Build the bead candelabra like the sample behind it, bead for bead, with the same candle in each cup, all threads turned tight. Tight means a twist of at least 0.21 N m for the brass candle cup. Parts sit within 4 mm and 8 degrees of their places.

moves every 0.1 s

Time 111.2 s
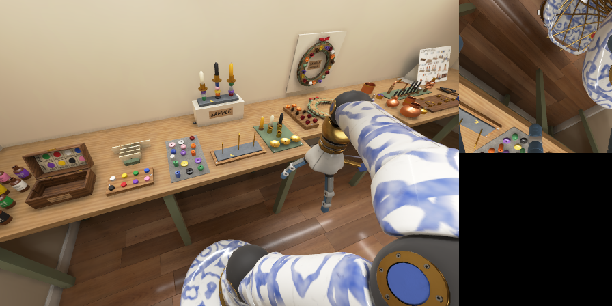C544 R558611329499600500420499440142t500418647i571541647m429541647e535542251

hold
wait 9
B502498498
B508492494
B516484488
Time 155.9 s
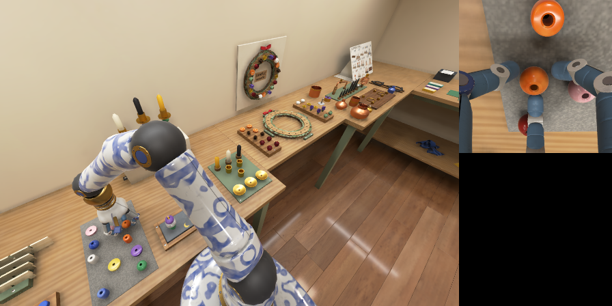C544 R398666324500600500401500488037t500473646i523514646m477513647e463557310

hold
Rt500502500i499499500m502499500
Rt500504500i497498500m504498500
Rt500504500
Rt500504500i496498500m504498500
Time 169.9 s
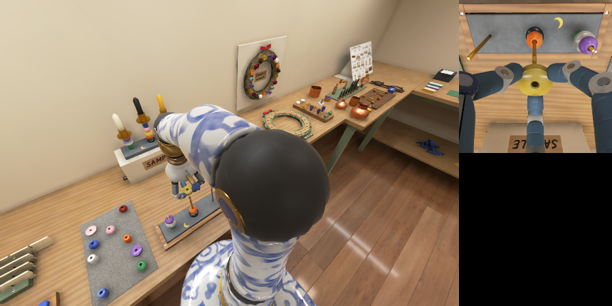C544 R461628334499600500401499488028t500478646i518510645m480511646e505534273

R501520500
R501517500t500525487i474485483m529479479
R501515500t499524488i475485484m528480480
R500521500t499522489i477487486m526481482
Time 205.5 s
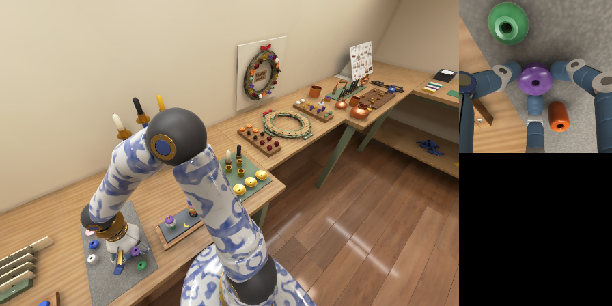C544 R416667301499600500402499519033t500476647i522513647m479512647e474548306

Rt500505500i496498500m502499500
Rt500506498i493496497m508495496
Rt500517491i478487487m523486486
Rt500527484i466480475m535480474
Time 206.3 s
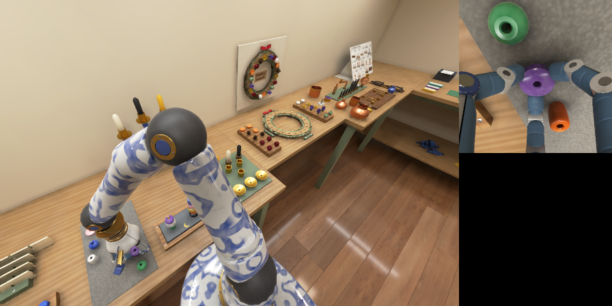C544 R416667301499600500402499519028t500480645i520511646m481511646e474548306

hold
R500492500
R501483501
R505476503500499500500
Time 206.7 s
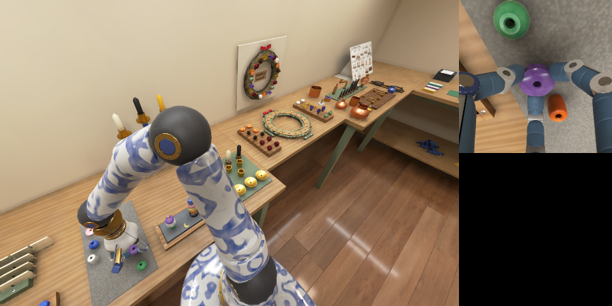C544 R416664302499600500402499519028t500480645i520512646m481511646e476547305

R511470508500498500500
R521468516500497500500
R529468522500496499500
R533468525500495499500
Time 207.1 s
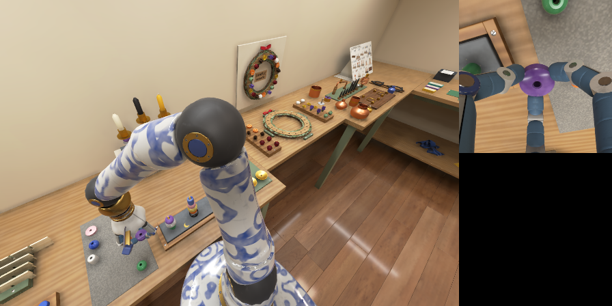C544 R424651308499600500401499514028t500480645i520512646m481511646e489540298

R534470524500494499500
R534472525500494499500
R536473528500495499500
R538476529500495499500
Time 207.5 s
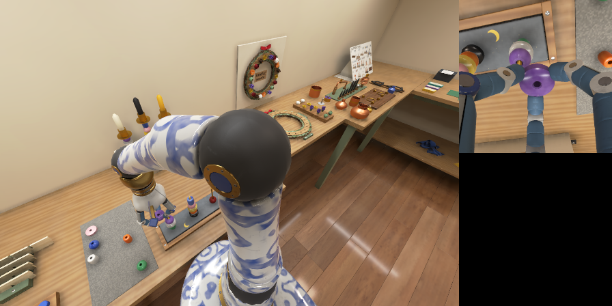C544 R441637320499600500400499505028t500480645i520512646m481511646e500535282

R539478529500495499500
R540482529501495499500i464481472m536480472
R541485531501495499500
R542490531500495499500
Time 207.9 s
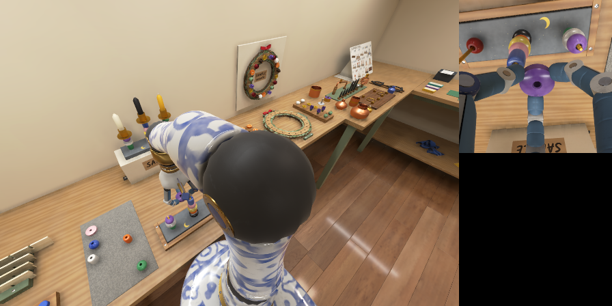C544 R458630333499600500400499498028t500480645i520512645m481511646e502534272

R542494532500495499500
R541496531500495499500
R539497529501495499500
R530498522501496499500
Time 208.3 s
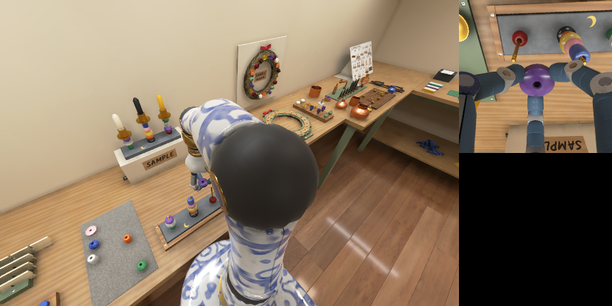C544 R475628345499600500400499490028t500480645i520512645m481511646e503534275

R520499515500497499500
R509500507500498499500
R503500502
R500499500
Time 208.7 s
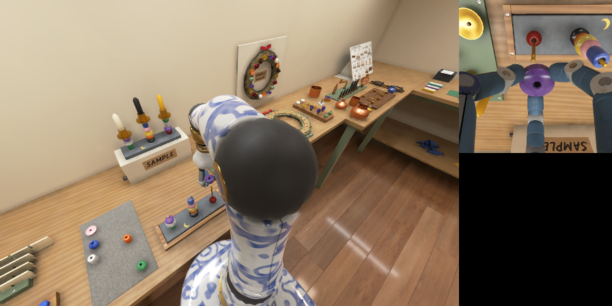C544 R479628347499600500401499488028t500480645i520512645m481511646e504534277

hold
hold
R500500500
R501504500
R501511501
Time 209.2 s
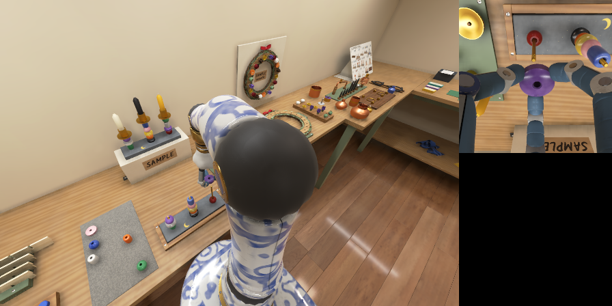C544 R479629348500600500401500488028t500480645i520512645m481511646e504534277

R501517501
R502521501
R502520501
R501516501
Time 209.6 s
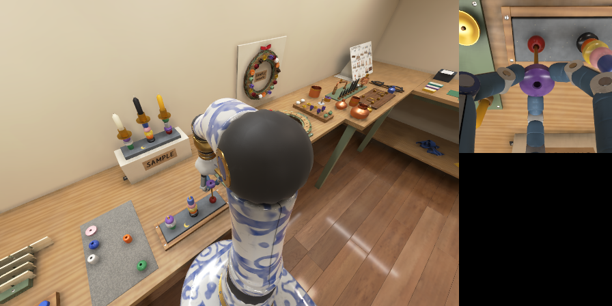C544 R479636348500600500401499488028t500480645i520512645m481511646e505534282

R500518500
R500526500
R500532500i463481473m537481472
R500534500
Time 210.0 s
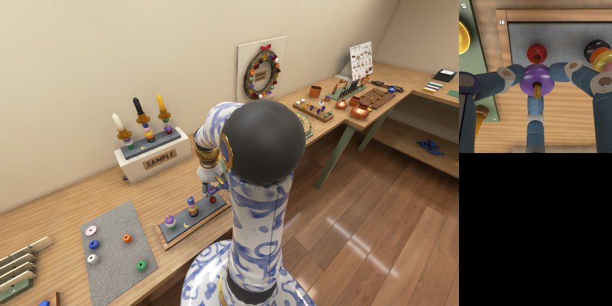C544 R479648348500600500401500488028t500480645i520512645m481511646e505536289

R500530500e505505524
R499521500
R500512500
hold
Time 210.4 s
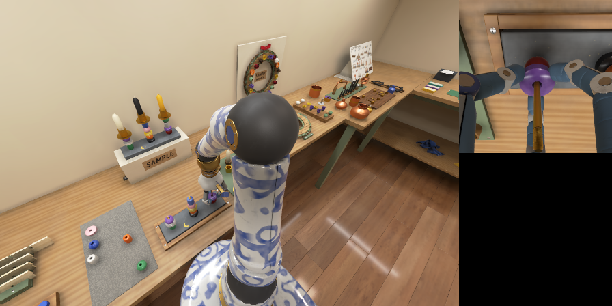C544 R479657348500600500401500488028t500480645i520512645m481511646e506537297

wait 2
Rt500520489i470485481m530485481
Rt500507497i489495495m511494495
Rt500499500i500500501m500500501
Rt500499500i501500500m499500500
Rt500499500i501501500m499501500
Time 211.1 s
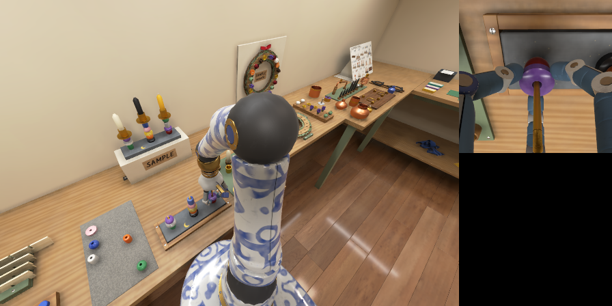C544 R479657348500600500401500488032t500478646i522513646m479512647e506537297

Rt500498499i501501499m499501499
Rt500495500i503502500m496502500
Rt500494501i504502500m495503500
Rm496502500
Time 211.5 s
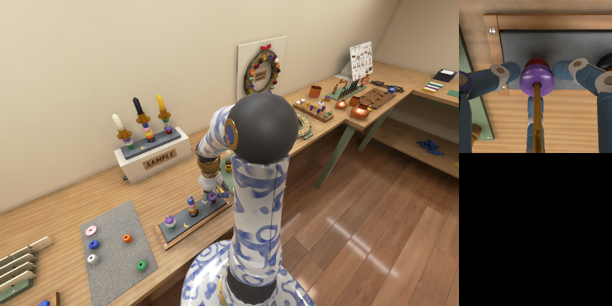C544 R479658348500600500401500488038t500474645i524514646m477514646e506537297

Rm498501500
R500498500
R500492500t500499500
R500482500
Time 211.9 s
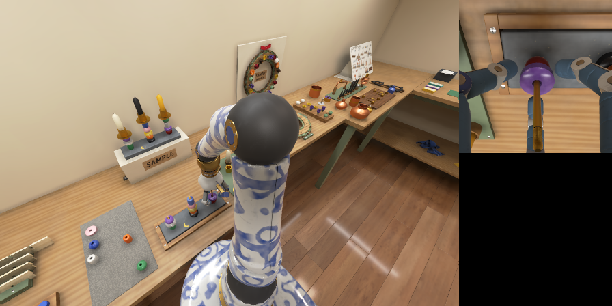C544 R479657348500600500401500488044t500471646i526515646m474515646e506537296

R500467500
R499455499t500502500i499499500m502499500
R494452496500499500500t500504500i497498500m504498500
R485456492t500504500
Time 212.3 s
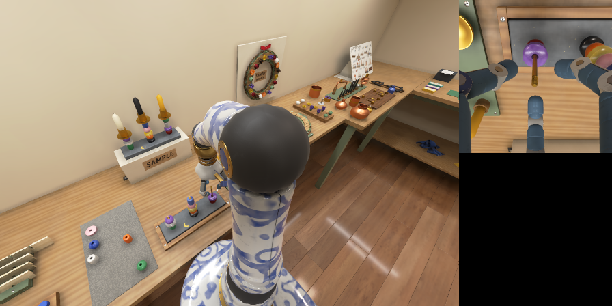C544 R478639348500600501401500487041t500472646i525515646m475514646e504535283

R471470484499498500500t500504500i497498500m504498500
R459484477499497500500i497498500
R453493473499496500500t500503499i496498499m504497499
R452498473500497501500t500510496i487493495m513492494
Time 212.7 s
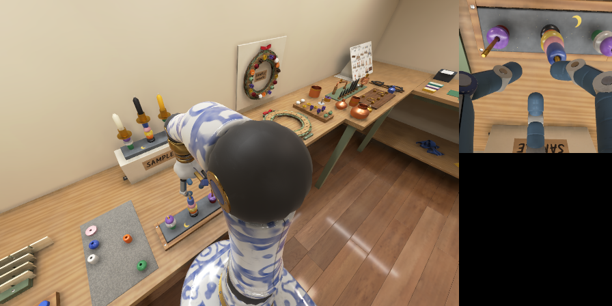C544 R463630339500600500401500483032t500476646i522512646m479512646e503534276

R453503474500497501500t500501500i499500500m501499500
R453507473499497501500t500505499i494496498m506497498
R453511474499497501500t500494502i505503503m493504503
R454514475499497501500i504502502
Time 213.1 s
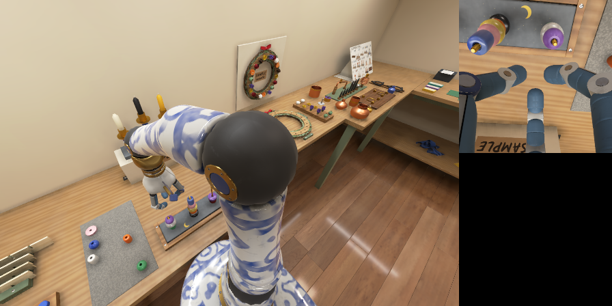C544 R442633328500600500402500479021t500481645i516509644m485509644e500535283

R453516474499496501500t500495502e487507537
R454515474500496501500e482510537
R454515474500497501500
R454515474500497501500
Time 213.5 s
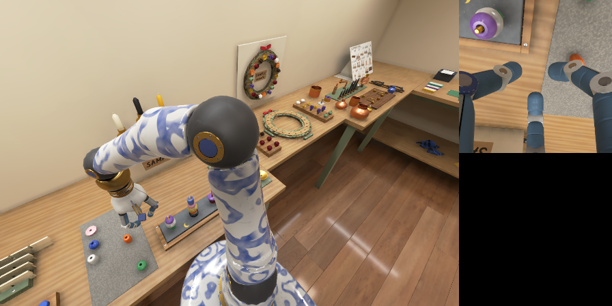C544 R423639316500600500403500474031t500476647i520512646m479512646e492539298

R454515474500497501500
R455515474500497501500
R455516475500497501500
R454516475500497501500
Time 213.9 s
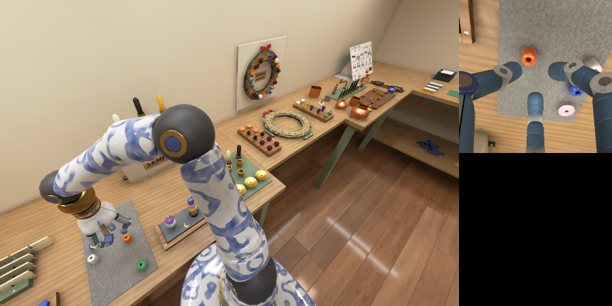C544 R403646305500600500405500470032t500476647i520512646m479512646e475548306

R455515475500497501500
R459514477500497501500
R468511482500497501500
R479507489500498501500
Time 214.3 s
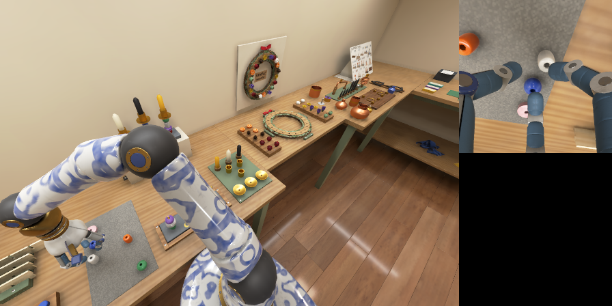C544 R386652296501600500406501465032t500476647i520512646m479512646e460557306

R490503495
R497501498
hold
hold
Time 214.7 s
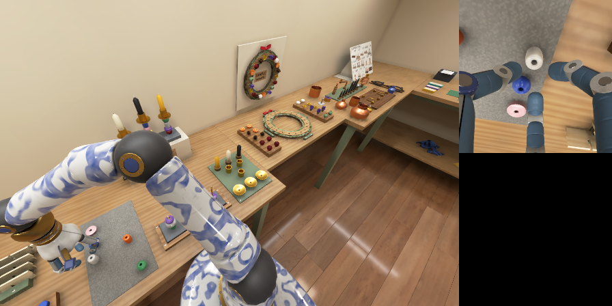C544 R383653294500600500406500465032t500476647i520512646m479512646e457559306

R500507501
R500514500
R500522500
R501525500
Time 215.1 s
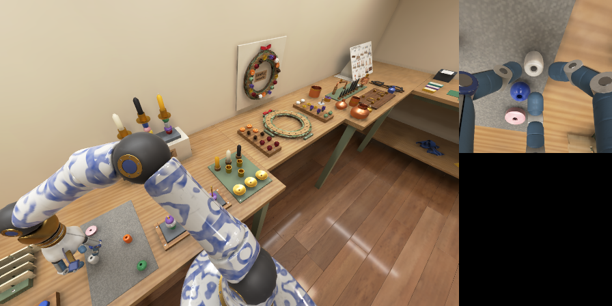C544 R383657294500600500406500465032t500476647i520512646m479512646e455561306

R501521500e494509506
R500514500
hold
R500502500
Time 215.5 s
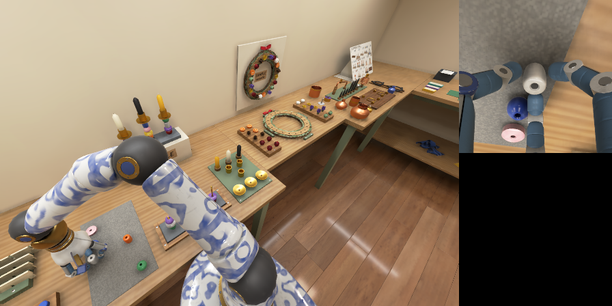C544 R383665294500600500406500465032t500476647i520512646m479512646e453564308

hold
Rt500506500i496498500m504498500
hold
Rt500506500i496498500m504498500
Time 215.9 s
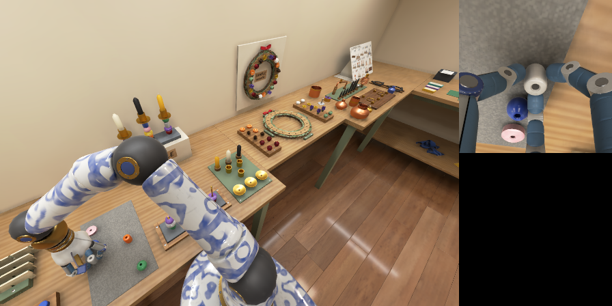C544 R383665294500600500406500465024t500481647i517510646m482510646e453564308

Rt500506500i496498500m504498500
Rt500506500i496498500m504498500
Rt500502500i499499500m501499500
Rt500512493i485491491m515491491
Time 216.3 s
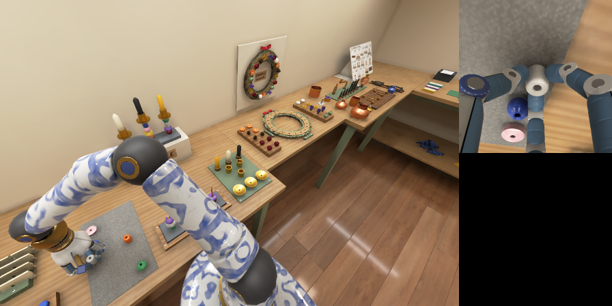C544 R383665294500600500406500465020t500484648i516510647m484510647e453564308

Rt500522485i472483479m528483479
Rt500530479i464479469m535479469
Rt500528481m534480471
hold
Rt500526483
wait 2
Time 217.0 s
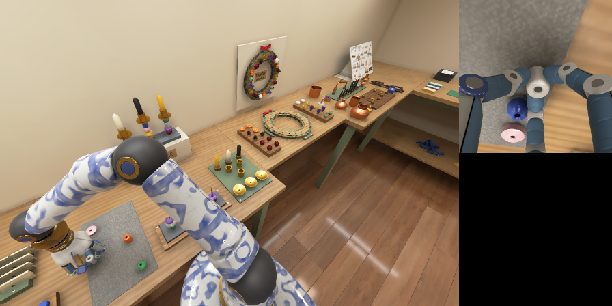C544 R383665294500600500406500465016t500487645i515509646m485508645e453564308

R500491500
R502483501
R511478505
R521476512500501500500
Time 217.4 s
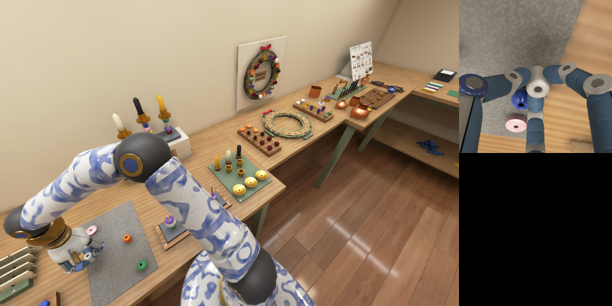C544 R385659295499600500406499465016t500487645i515509646m485508645e457560308

R532476518500502500500m535481472
R540479523500503500500
R544482525500504499500
R544482525499503499500
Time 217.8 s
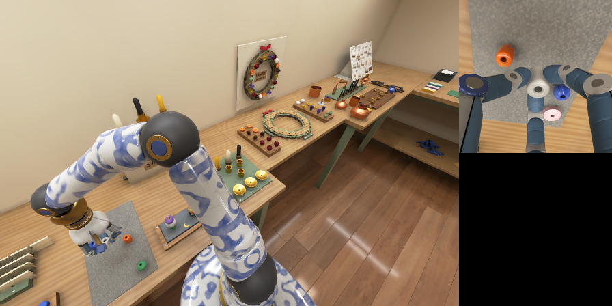C544 R401650304499600500405499469016t500487645i515509646m485509645e473549307

R544482526499503499500
R545482526500503499500
R544482525500503499500
R544482525500504499500
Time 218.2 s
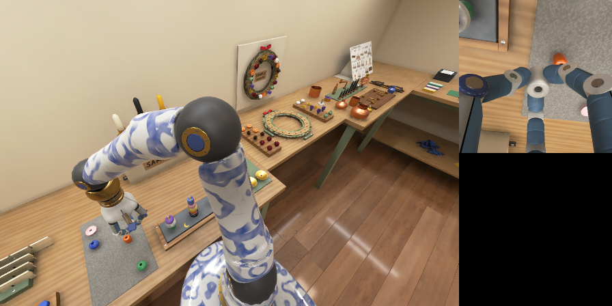C544 R420642315499600500404499473016t500487645i515509646m486509645e490540300

R544482525500503499500i464481470m534482472
R545482525500503499500
R545482526500503499500
R545482526500503499500
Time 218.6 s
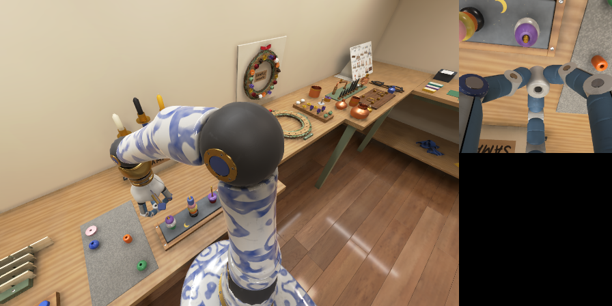C544 R439635326499600500403499478016t500487645i515509646m486509645e500535285

R544482525500503499500
R545484525500504499500
R546490526500504499500
R547496527500503499500
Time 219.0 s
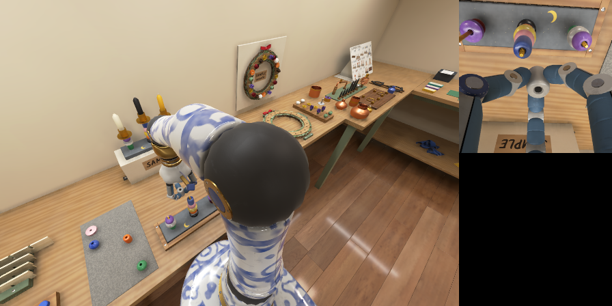C544 R456629335499600500402499482016t500487645i515509646m486509645e502534275

R546499527500503499500
R544501525500503499500
R534501519500503499500
R521501512
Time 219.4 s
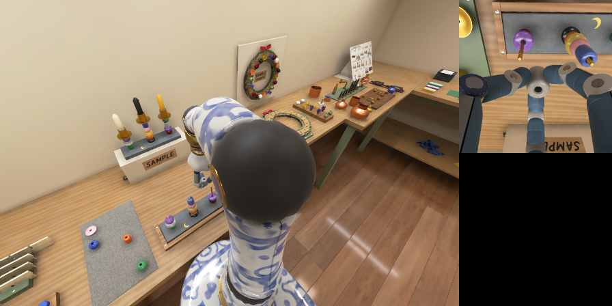C544 R476629346498600499401498487016t500487645i515509646m486509645e503534276

R510501506501501499500i463482470m535482472
R503500502
hold
hold
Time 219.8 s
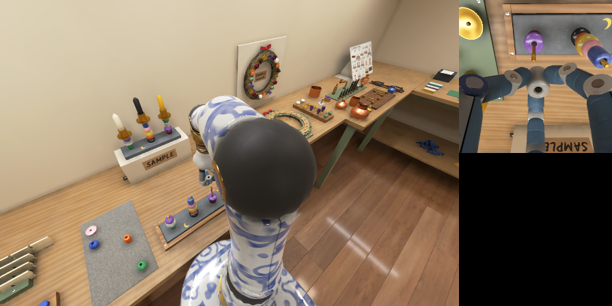C544 R479629348499600500401499488016t500487645i515509646m485509645e504534277

R502507501
R504515501
R503517501
R501516500
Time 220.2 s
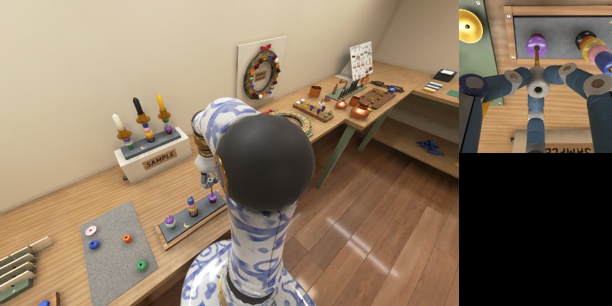C544 R480634348499600500401499488016t500487645i515509646m485509645e504534280

R500518500
R500521500
R500528500
R500532500t500525484i463481469
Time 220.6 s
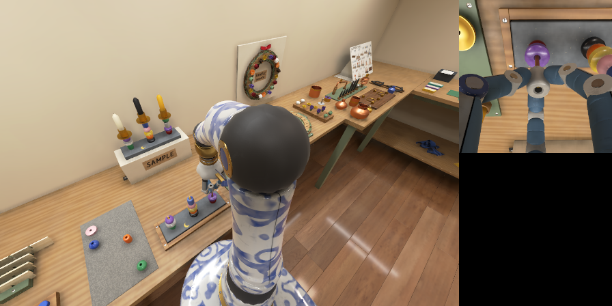C544 R480642348499600500401499488016t500487645i515509646m485509645e505535286

R500527500
R500517500
R500508500
hold
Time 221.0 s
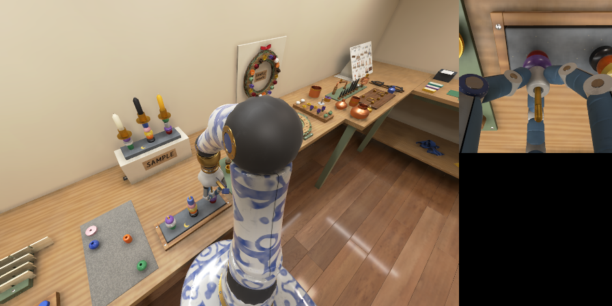C544 R480652348499600500401499488016t500487645i515509646m485509645e506536292

hold
Rt500519489i470485478m529486480
Rt500507497i489494495m511495495
Rt500499500i500500501m500500501
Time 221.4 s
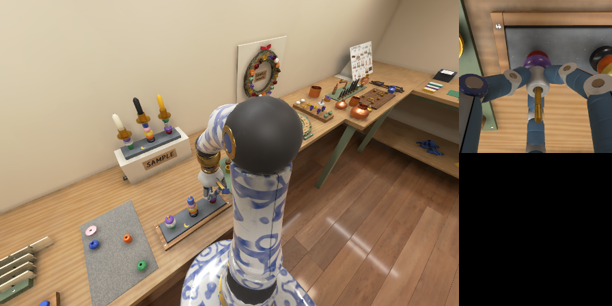C544 R480652348499600500401499488017t500486646i515509646m485509646e506536292

Rt500499500i501501500m499500500
Rt500499499i501501499m499501499
Rt500499499i501501499m499501499
Rt500494500i503502500m497502500
Rt500493501i504502501m495503501
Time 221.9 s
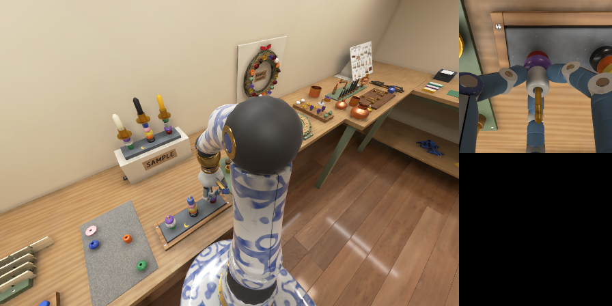C544 R480652348499600500401499488026t500481645i518511646m481511646e506536292

Rm496502501
Rm499500501
R500498500
R500491500
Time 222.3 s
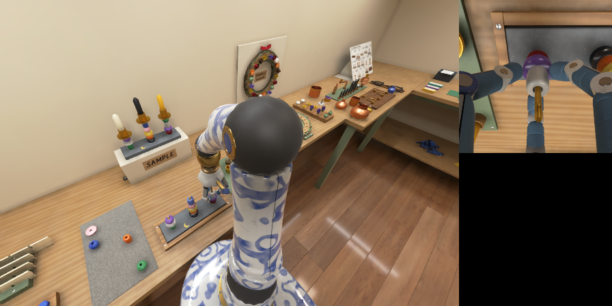C544 R480651348499600500401499488032t500477646i521512647m479512647e506536292

R500481500
R500467500
R498456498t500497501i502501500m497501500
R487462486t500496501m497502500
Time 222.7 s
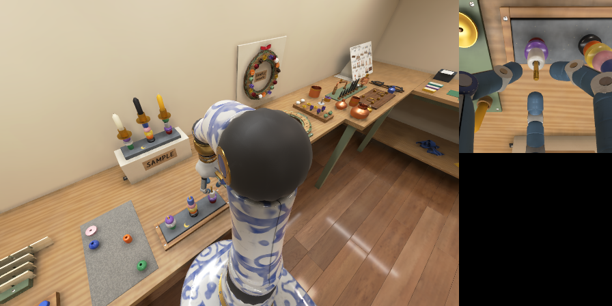C544 R479636347499600501401499488034t500475647i522513647m478512647e504535282

R475474472t500497500i502501500e490499465
R467484464
R464491461
R463501460
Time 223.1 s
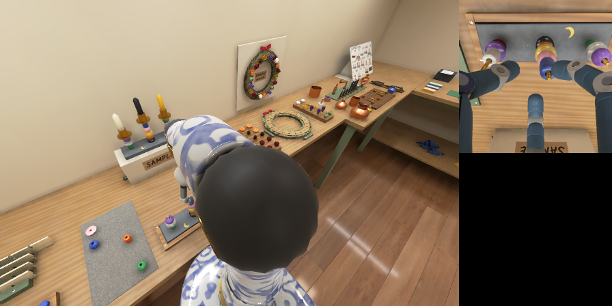C544 R467630334500600501401500488038t500473646i523514647m477514647e501535268

R463509460
R464516462
R465521463e497500504
R465523462
